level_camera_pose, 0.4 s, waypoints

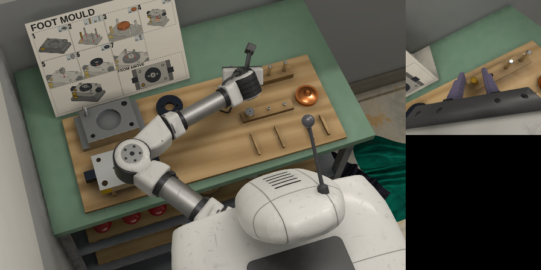R 115 1583 1087, -3 71 71, 100 0 4, 38. Base. Camera 1684, 0 88 48, 100 -1 0
R529896522497571571600500504038 B500500500

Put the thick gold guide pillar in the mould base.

R528905522
